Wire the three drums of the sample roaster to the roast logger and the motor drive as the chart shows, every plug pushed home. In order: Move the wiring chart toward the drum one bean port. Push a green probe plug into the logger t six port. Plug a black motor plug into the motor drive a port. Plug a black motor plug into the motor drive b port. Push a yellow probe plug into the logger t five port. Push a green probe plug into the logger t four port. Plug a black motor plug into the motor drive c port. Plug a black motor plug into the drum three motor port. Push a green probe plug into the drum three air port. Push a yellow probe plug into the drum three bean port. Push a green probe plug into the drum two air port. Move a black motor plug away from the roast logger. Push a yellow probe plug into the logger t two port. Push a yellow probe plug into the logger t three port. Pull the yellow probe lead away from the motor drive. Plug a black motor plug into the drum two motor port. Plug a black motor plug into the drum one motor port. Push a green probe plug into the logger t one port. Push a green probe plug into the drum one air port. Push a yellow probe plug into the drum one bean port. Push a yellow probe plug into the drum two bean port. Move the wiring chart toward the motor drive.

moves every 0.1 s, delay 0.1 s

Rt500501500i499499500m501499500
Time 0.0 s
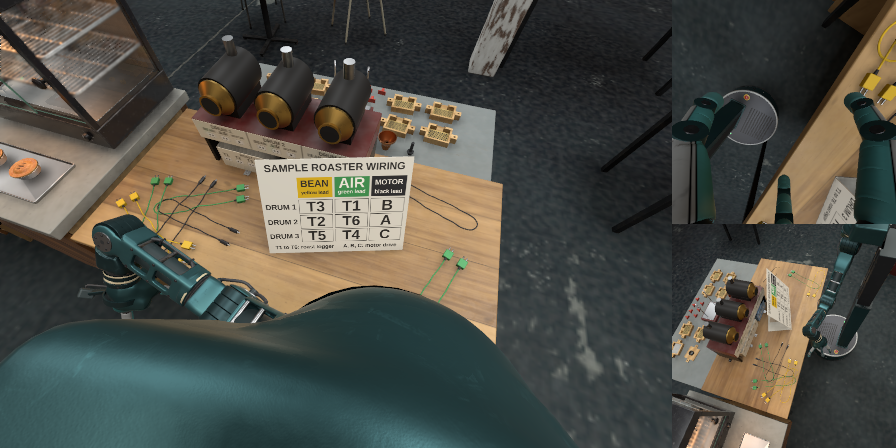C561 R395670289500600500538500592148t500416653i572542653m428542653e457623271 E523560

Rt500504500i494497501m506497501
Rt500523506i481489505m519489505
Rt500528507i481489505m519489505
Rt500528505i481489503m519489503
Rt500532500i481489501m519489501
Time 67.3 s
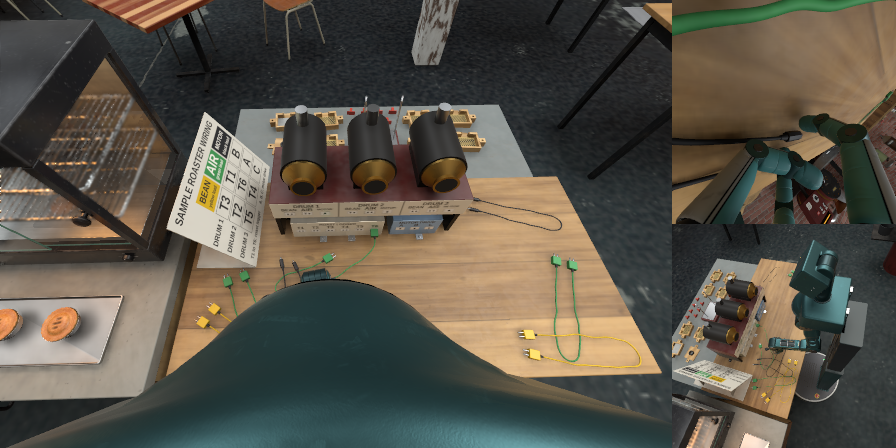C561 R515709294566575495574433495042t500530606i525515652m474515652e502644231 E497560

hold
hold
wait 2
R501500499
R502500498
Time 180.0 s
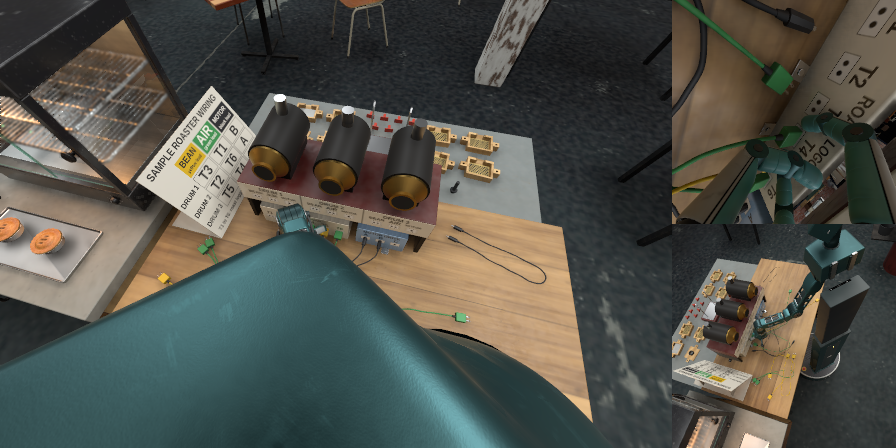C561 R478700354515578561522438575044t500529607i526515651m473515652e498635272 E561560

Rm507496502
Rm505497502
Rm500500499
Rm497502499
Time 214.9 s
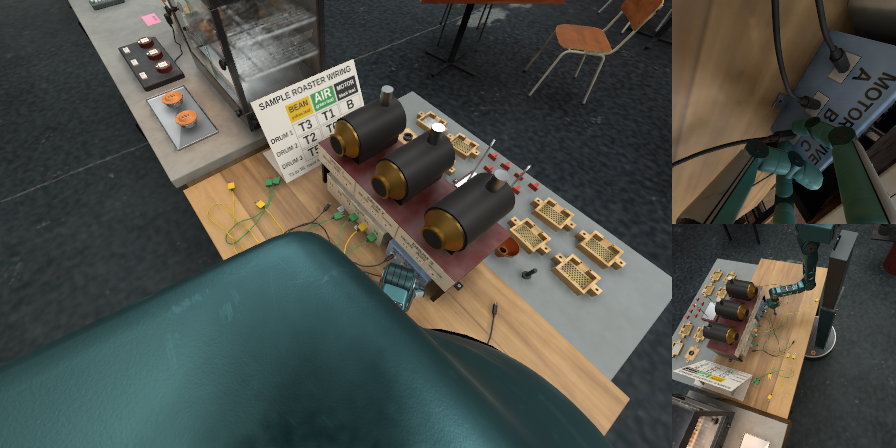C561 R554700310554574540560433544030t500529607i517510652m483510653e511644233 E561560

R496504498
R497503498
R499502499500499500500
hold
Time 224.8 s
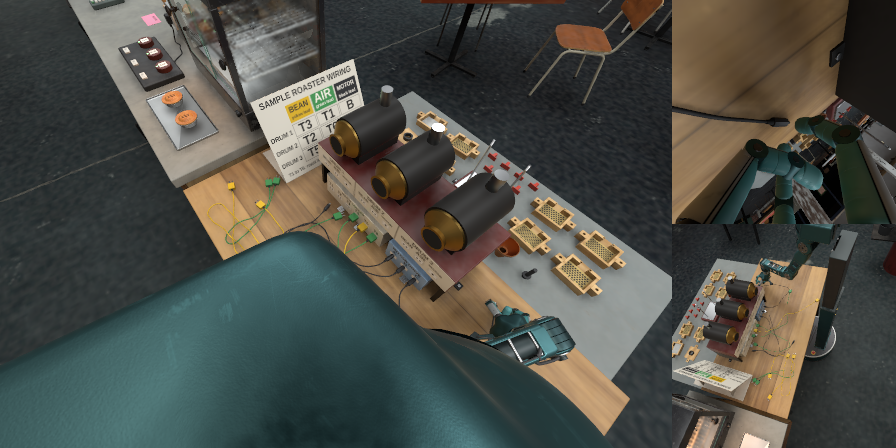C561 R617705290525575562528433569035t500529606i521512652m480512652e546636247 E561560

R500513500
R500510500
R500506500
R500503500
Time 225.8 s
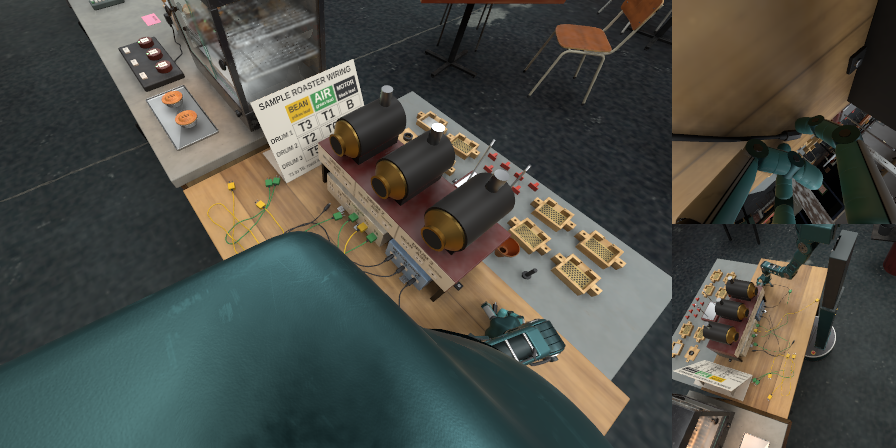C561 R617709290525574562528433569035t500529606i521512652m480512652e547636247 E561560

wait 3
Ri492495500m509495500
Ri484491491m516491491
Ri484491491m516491491
Ri484491490m516491490
Ri485491489m515491489
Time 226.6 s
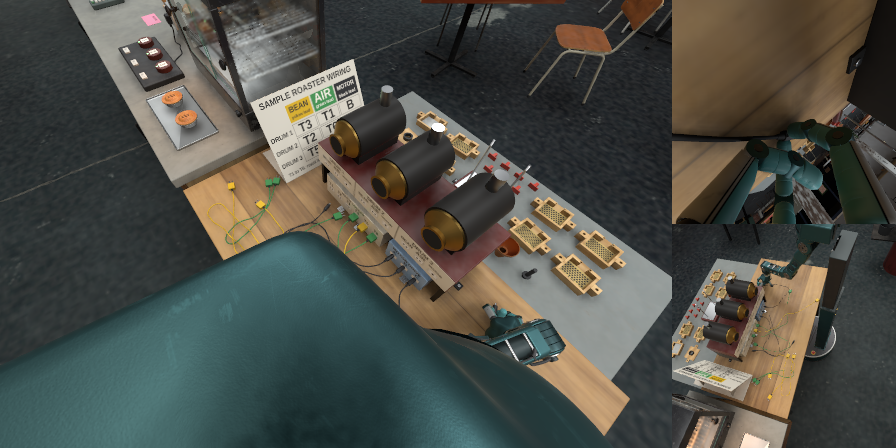C561 R617709290525574562528433569021t500529606i512507648m489507649e547636247 E561560

hold
hold
Rt500500498
hold
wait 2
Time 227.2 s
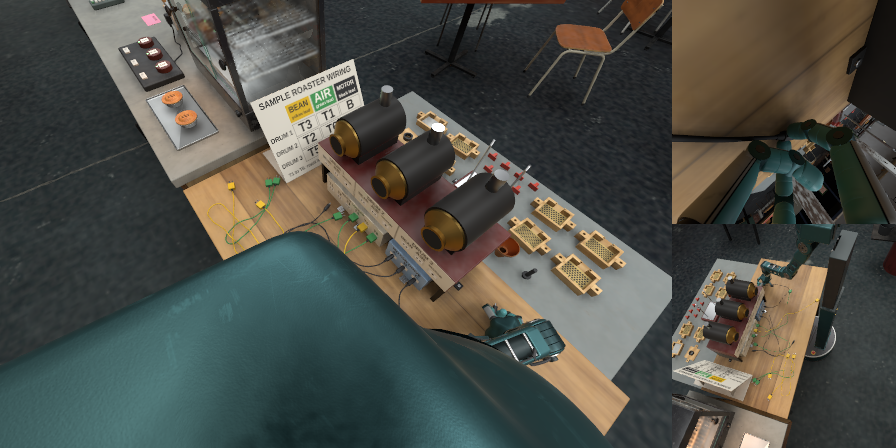C561 R617709290525574562528433569021t500529604i511507648m489507649e547636247 E561560

hold
R499495500500501500500
R499489500501502499500
R497482500501505499500
R496478501501508500500
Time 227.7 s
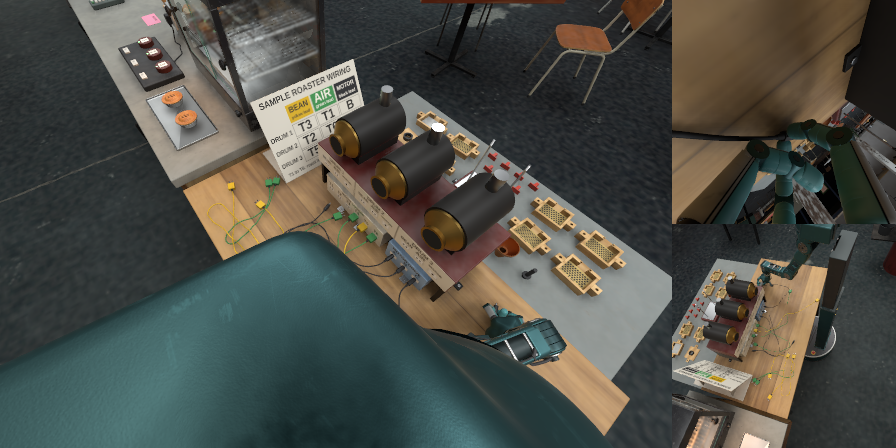C561 R617706290527574562529433568021t500529604i511507648m489507649e544637246 E561560

R496476502501509500500
R497477502502509499500
R497482501502507499500
R498486501501505500500
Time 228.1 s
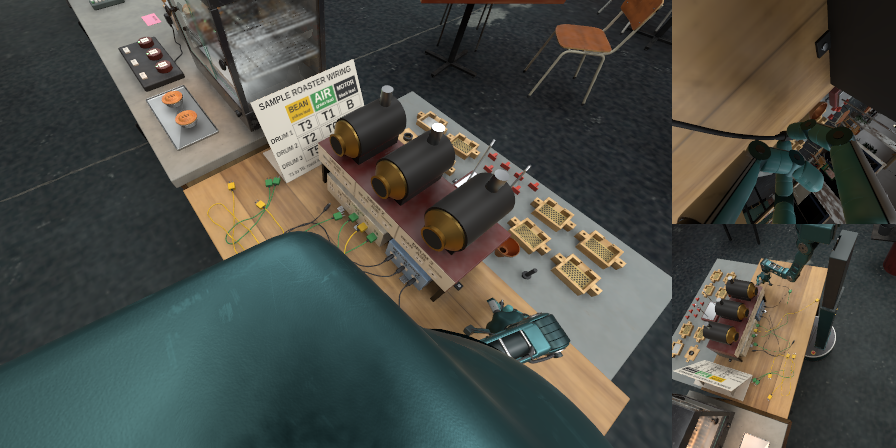C561 R616696290536573559537431562021t500529604i511507648m489506649e539639245 E561560

R499491501501503500500
R500494501501502500500
R499497500
hold
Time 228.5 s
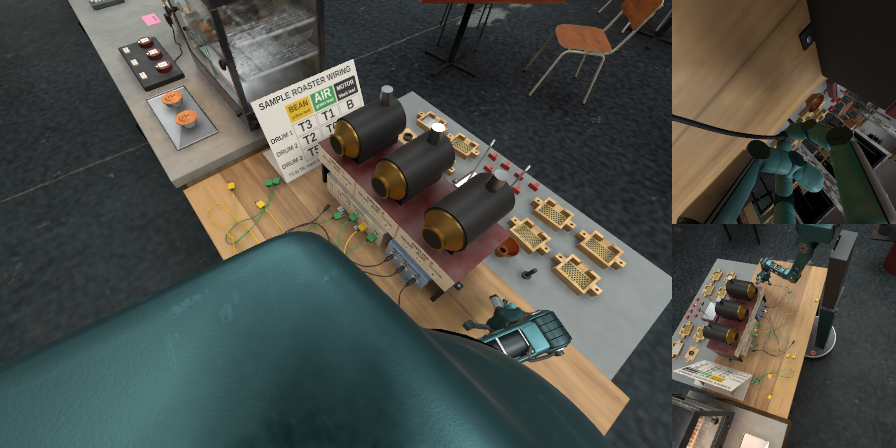C561 R615692291538572558540431560021t500529604i511507648m489506649e538640245 E561560

hold
hold
hold
B494500500
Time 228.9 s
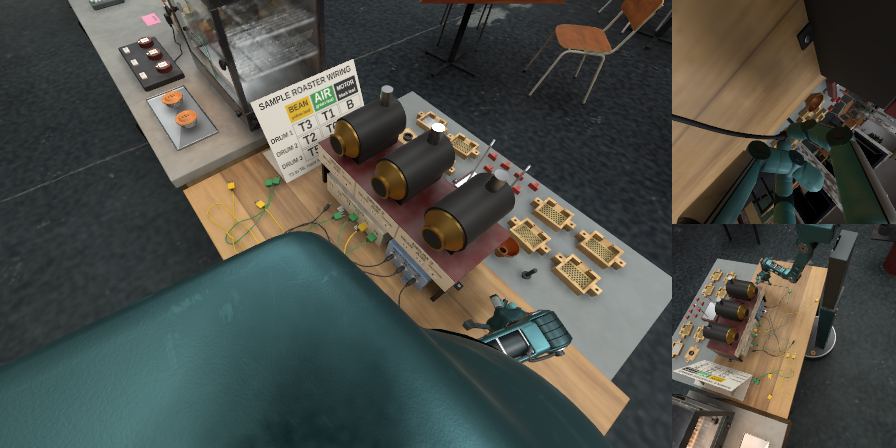C561 R615692291538572558540431560020t500529605i511507648m489506649e538640245 E561560

B482500501
B469500502
R496497498500500499500 B458500503
B449500503
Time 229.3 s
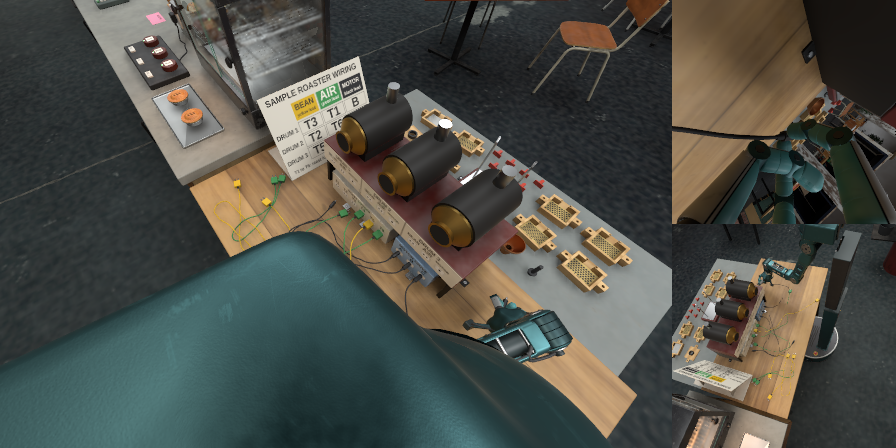C561 R615693291538572558540431560021t500529604i511507648m489507649e540639246 E561560

B441500504
B436500504
B433500505
B434500505
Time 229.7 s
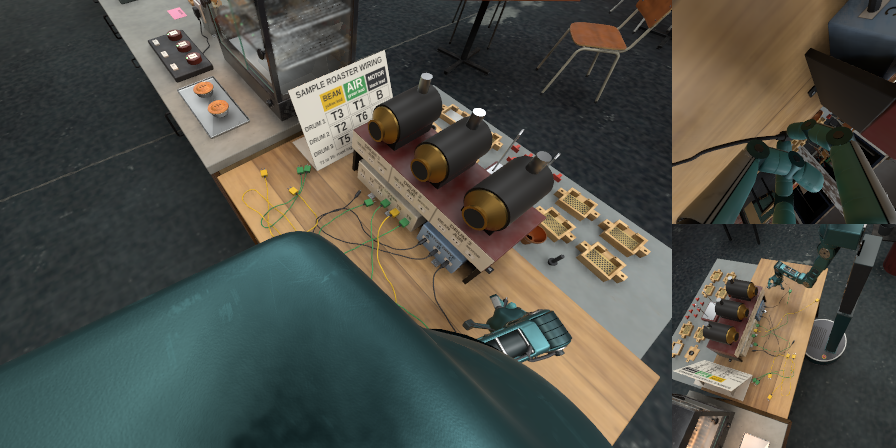C561 R615692291538572558540431560020t500529605i511507648m489507649e541640247 E561560

B437500505
B444500504
B452500504
B461500503
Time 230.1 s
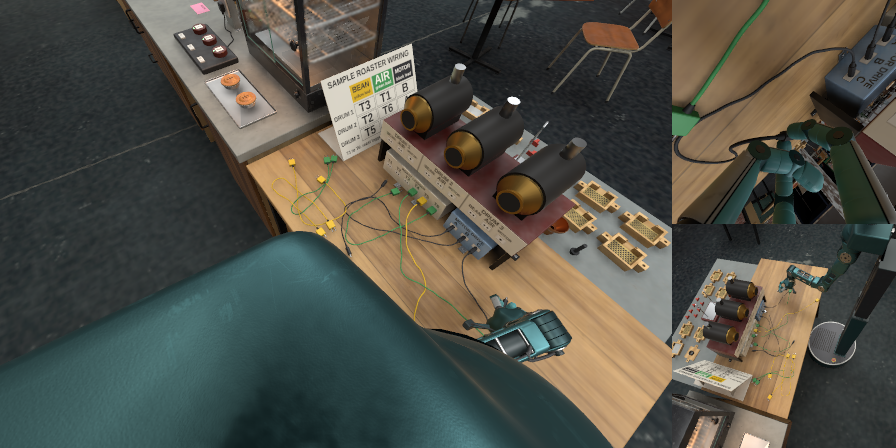C560 R616692291539572558539430560021t500529604i511507648m489507649e539640246 E561560

B473500502
B486500501
hold
hold
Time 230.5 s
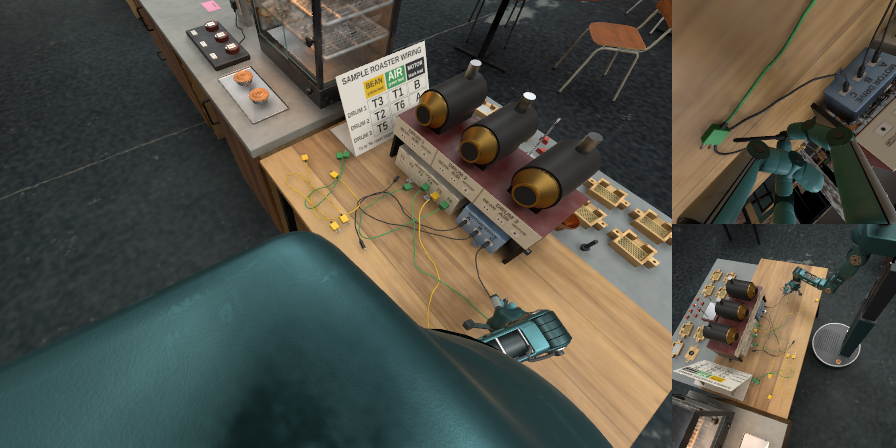C561 R615692291539572558540430560021t500529604i511507648m489506649e539640245 E561560

hold
hold
hold
hold
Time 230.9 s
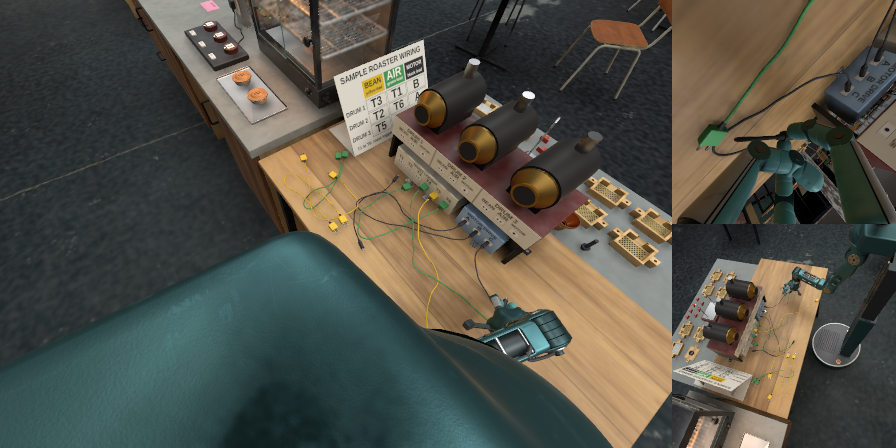C561 R615692291538572558540431560020t500529605i511507648m489506649e538640245 E561560

hold
hold
R501500502
R499496508500502500500
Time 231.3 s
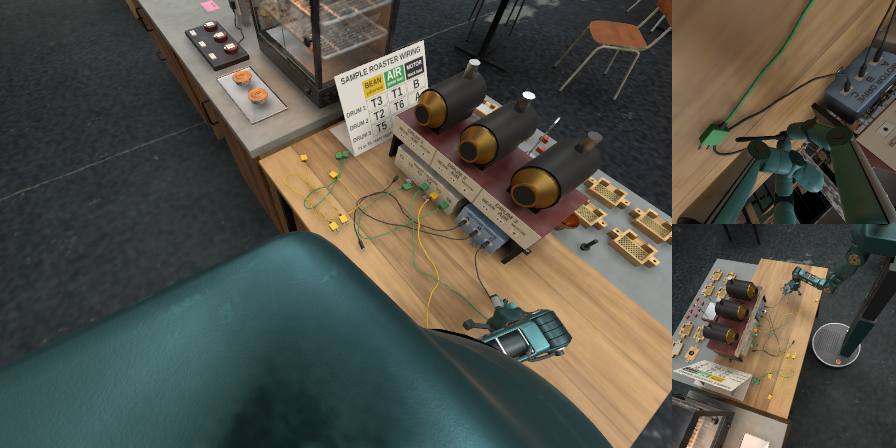C561 R615692291538572558540431560021t500529604i511507648m489506649e538640245 E561560

R498491515500505500500
R497486526499508500500
R496482535499509501500
R496479541499511501500
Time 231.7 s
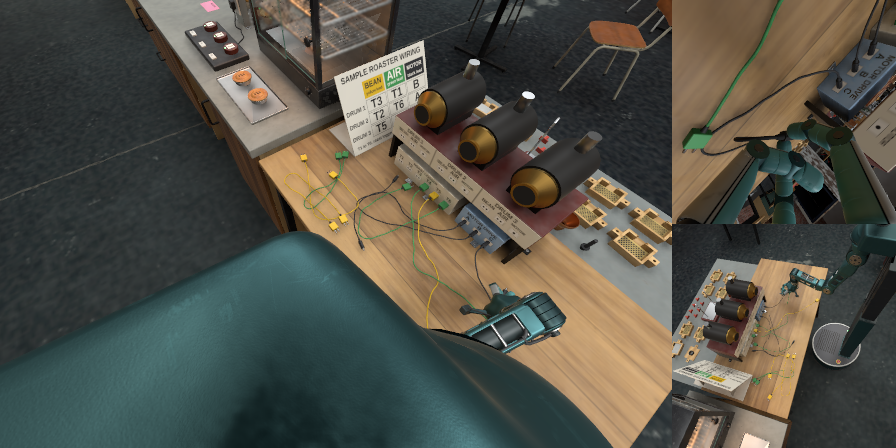C561 R614686303545573552547431556020t500529605i511507648m489506649e539639250 E561560

R496479542499512501500
R496478542500512501500
R497478542500511501500
R498480538500510501500
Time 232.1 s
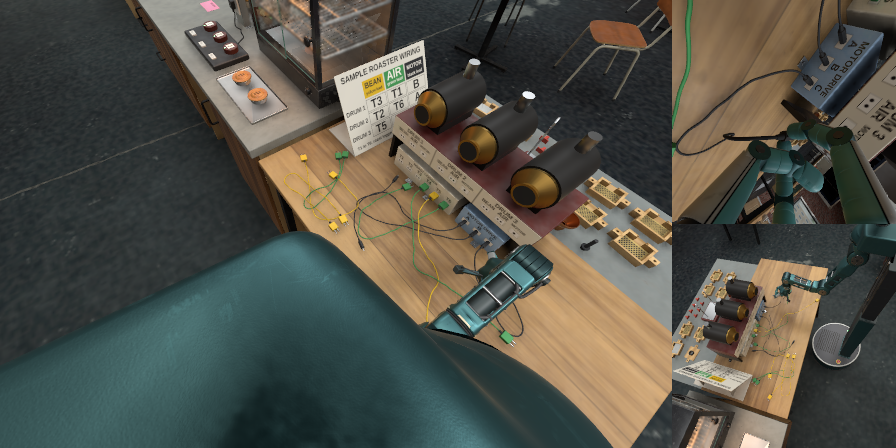C561 R613678318551574544556432548021t500529604i511507648m489507649e542635260 E561560

R500484533500508501500
R504490525500506501500
R507494517
R506497509500501500500
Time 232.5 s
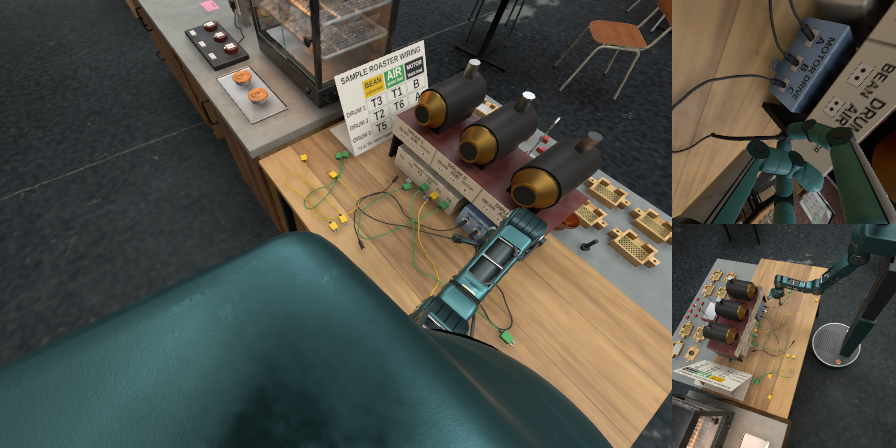C561 R614673330554574539561433543021t500529604i511507648m489506649e547629269 E561560

R504499503
R502499501
hold
hold
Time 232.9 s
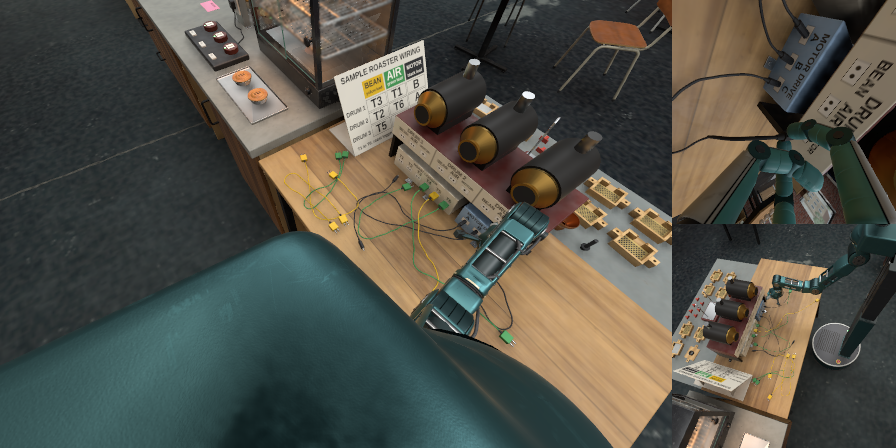C561 R615673330555574539561433543021t500529604i511507648m489506649e548628270 E561560

hold
hold
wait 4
R504501502
R507501505
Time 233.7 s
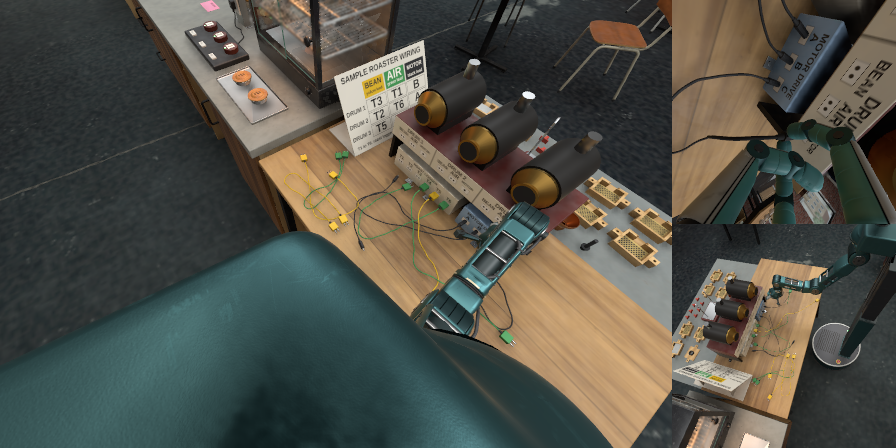C561 R616673331555574539561433543021t500529604i511507648m489506649e548628271 E561560

R509500506
R508500505
R506499504
R504500503
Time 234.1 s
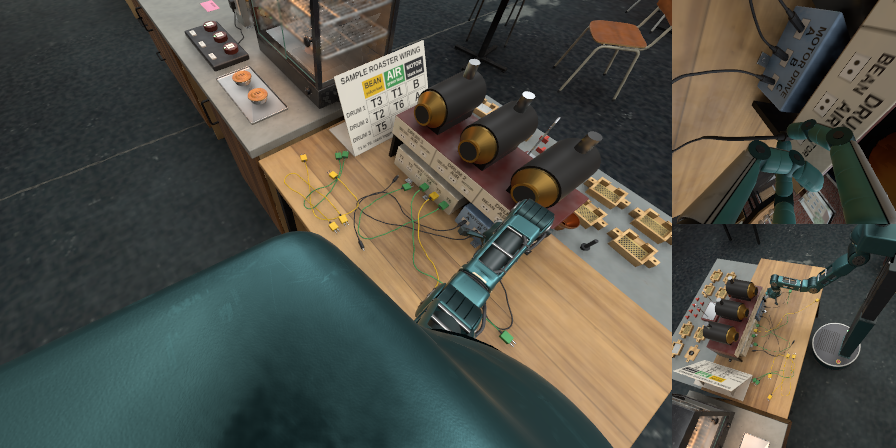C561 R619673333555574539561433543021t500529604i511507648m489507649e551625273 E561560

R503499502
R502499501
R502500501
hold
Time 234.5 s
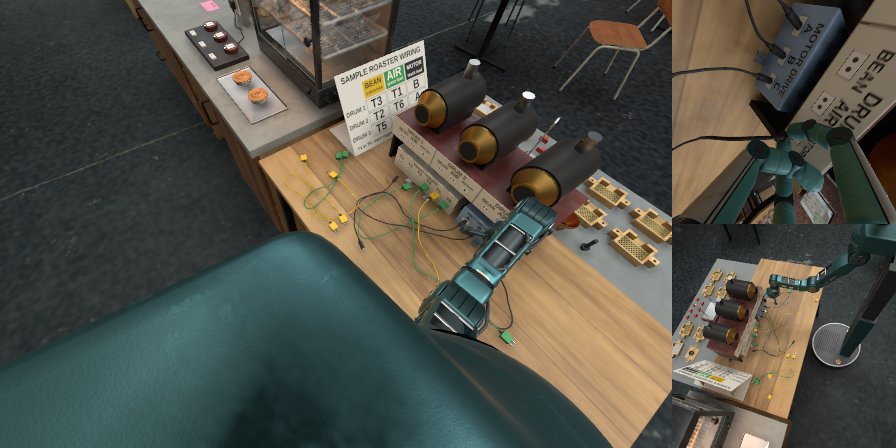C561 R620673334555574539561433543021t500529604i511507648m489507649e552624274 E561560

R502500501
R502500501
hold
hold
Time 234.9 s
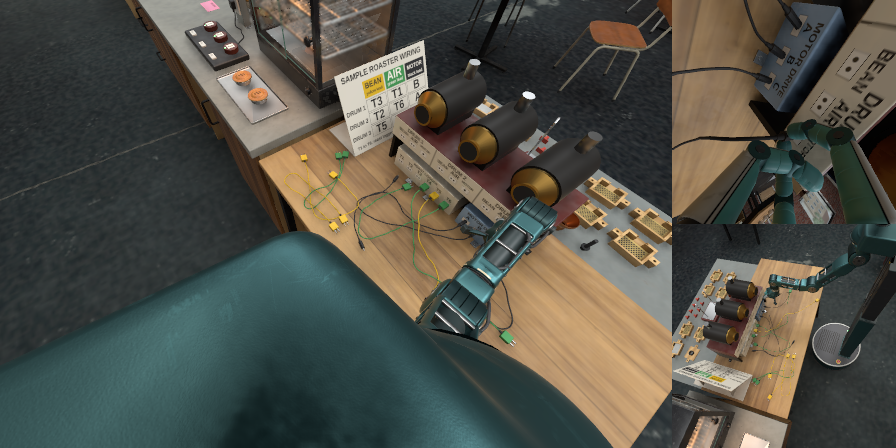C561 R620673334555574539561433543021t500529604i512507648m489506648e552624274 E561560

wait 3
R502500501
R502500502
R503500502
hold
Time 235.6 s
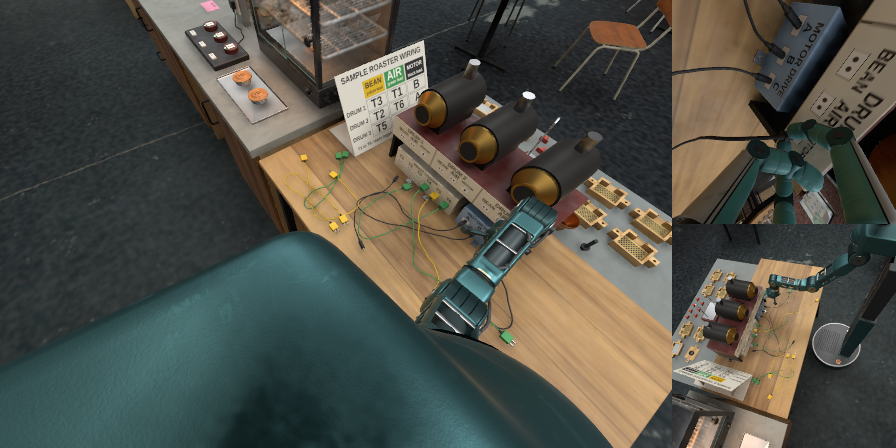C561 R621673334555574538561433543021t500529604i512507648m489507648e553623274 E561560

hold
hold
hold
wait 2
R503499502
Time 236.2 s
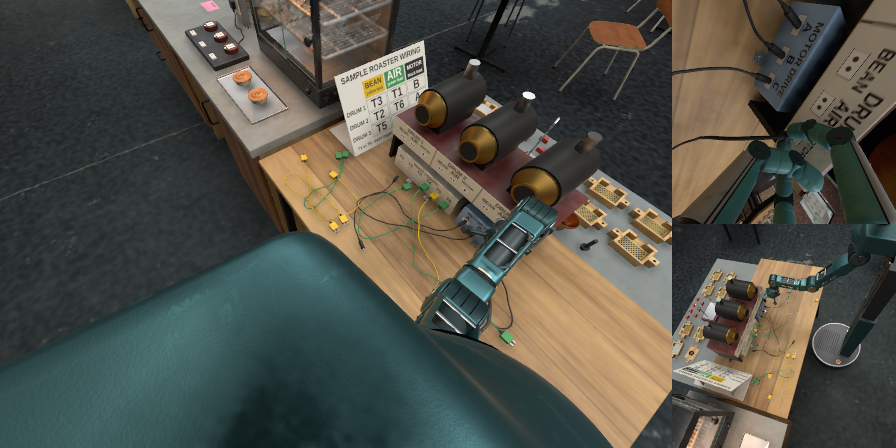C561 R621673334555574539561433543021t500529604i512507648m489507648e553623274 E561560

hold
R504499503
hold
hold
